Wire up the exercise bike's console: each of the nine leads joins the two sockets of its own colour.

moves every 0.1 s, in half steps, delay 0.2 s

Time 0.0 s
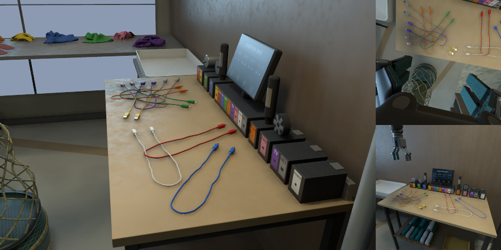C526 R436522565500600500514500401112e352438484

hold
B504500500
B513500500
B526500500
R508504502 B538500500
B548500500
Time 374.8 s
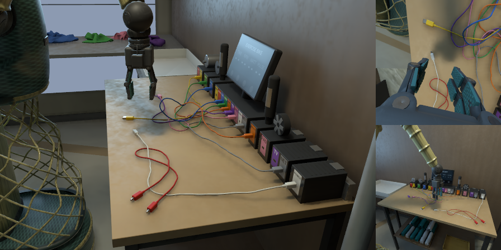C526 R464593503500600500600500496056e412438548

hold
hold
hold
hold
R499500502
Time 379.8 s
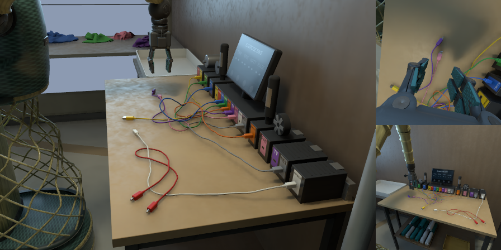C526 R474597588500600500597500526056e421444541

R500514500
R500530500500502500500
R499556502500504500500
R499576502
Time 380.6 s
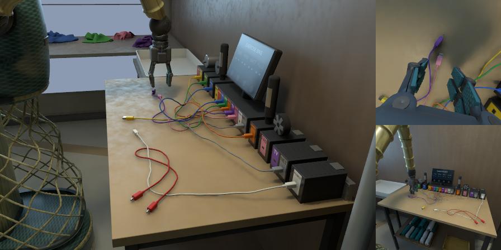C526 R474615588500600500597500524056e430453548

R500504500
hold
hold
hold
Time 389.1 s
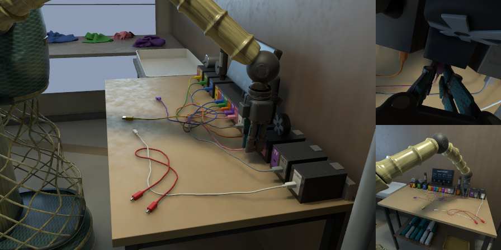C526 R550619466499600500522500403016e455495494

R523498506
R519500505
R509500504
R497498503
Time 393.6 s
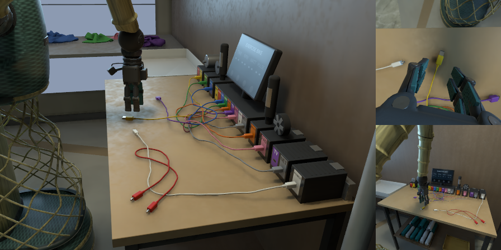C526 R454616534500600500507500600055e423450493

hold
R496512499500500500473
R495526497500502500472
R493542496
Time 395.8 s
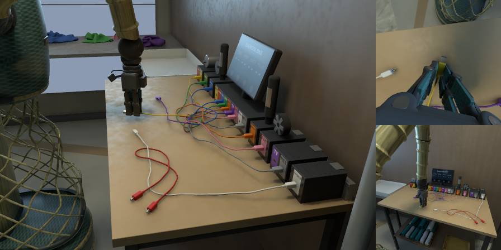C526 R453618538500600500526500597015e425448504

R530450584500586500500
R535454581500588500500
R543462573500588500500
R553474565502588501500
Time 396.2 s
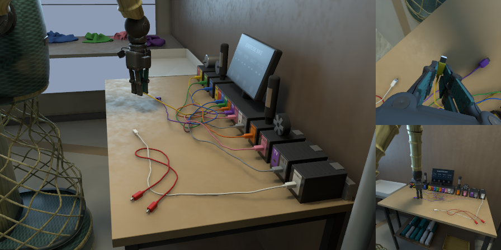C526 R459605555500600499576500565015e419441519

R566488554502588501500
R574496548500588500500
R580500543499588498500
R583502540499588498500
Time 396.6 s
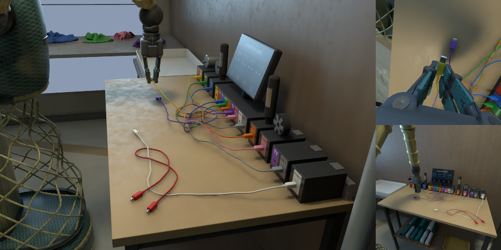C526 R472600568499600500600501504015e420442535

R588510533501588498500
R597518523501588498500
R607530511501588498500
R611540504498586499500
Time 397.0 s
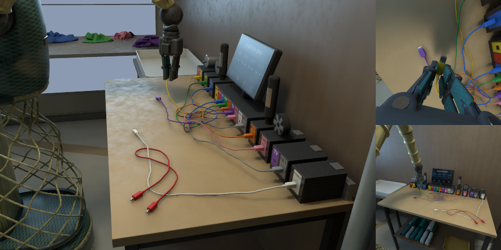C526 R491601576499600500581500441015e425450552

R604548498498576499500
R589554498499560498500
R560556499501536496500
R531554500501514498500
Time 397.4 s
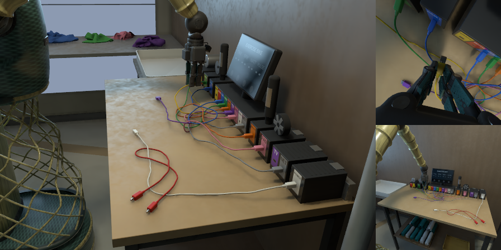C526 R514610576499600500533500406015e436466563

R513536499
R504516499
R500502500
R498500499
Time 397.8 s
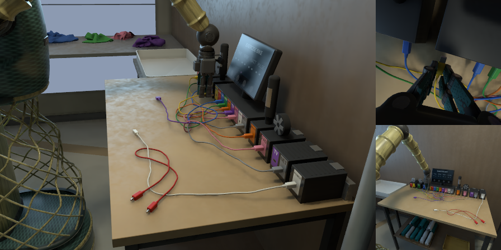C526 R521620576499600500522500403015e441474565

hold
hold
hold
hold
hold
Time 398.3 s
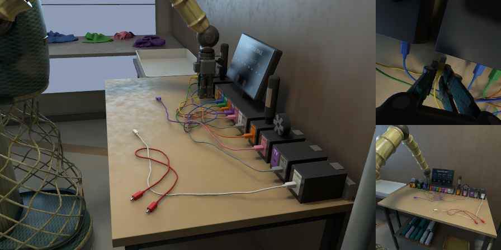C526 R521620576500600500523500403015e441474565

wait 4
R504498501
R508498500
R508498500
R508500500
R508500500
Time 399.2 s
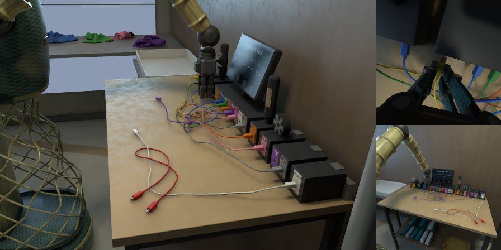C526 R522620576500600500523500403015e442474564

R510500503
R512498503
R512500503
R512500503501500498500
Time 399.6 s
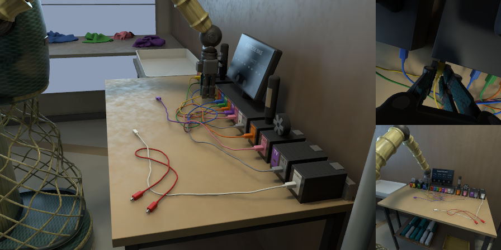C526 R524619577500600500523500403015e443475564

hold
hold
R510500503
R517500505
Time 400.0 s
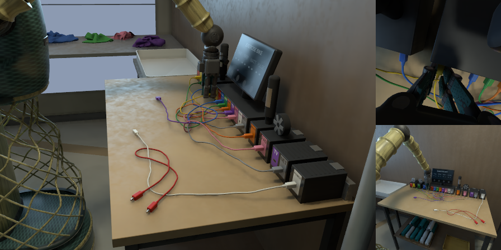C526 R525619577500600500523500403015e443476564

R523500506
R525500507
hold
hold
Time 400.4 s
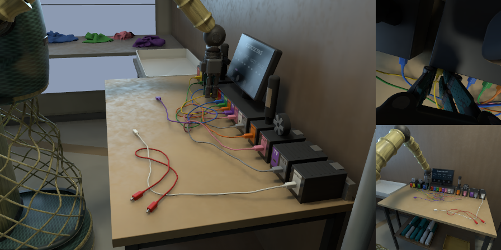C526 R526619577498600500523500403015e444478564

R510502503
R502502501
R500502500
hold
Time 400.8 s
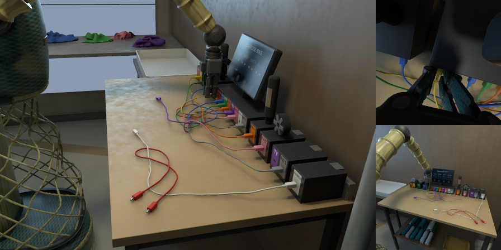C526 R526619577499600500523500403015e444477564

hold
R501500502500500500510
R501500502500500500509
hold
R498500499
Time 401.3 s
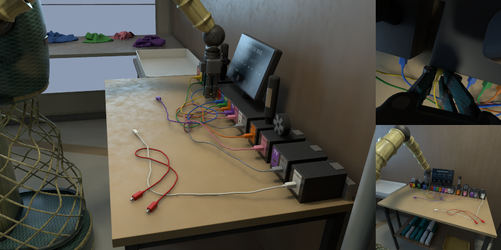C526 R527619577500600500523500403018e444477565

R496490499
R494472498e486480507
R482456497500490500500e475462500
R460446496500474500503e467444483
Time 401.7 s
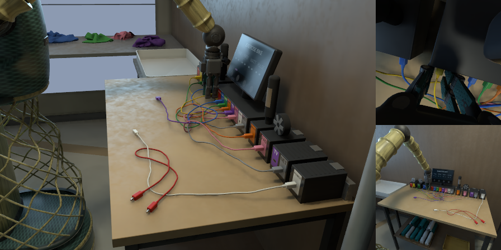C526 R526618577500600500523500403024e442475565

R436452494500452500506
R411470493500430500500
R400486497500416500508
R398494504500410500500
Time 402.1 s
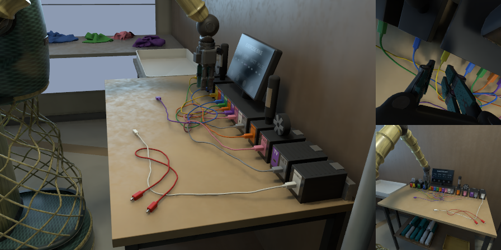C526 R516608576500600500547500412030e434462559

R402498512499410502508
R405502517499410502500
R406508519501412502507
R407512517501416502500
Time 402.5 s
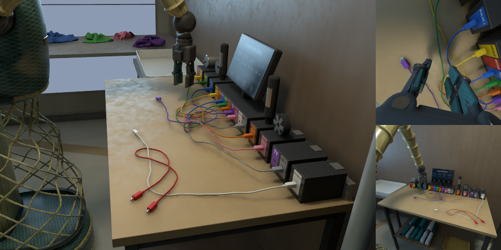C526 R494607578501600499592499460047e429452549

R420522514499432502500
R446536511500456500500
R471538507500480500500
R487524503501494502500
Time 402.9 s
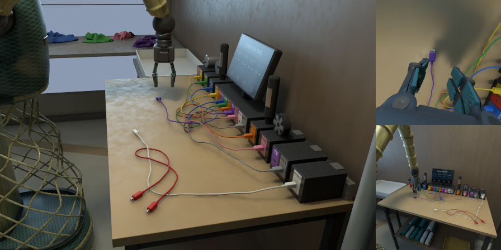C526 R476611581501600500599499515054e428451546

R496508499501500502503
hold
R499500502
hold
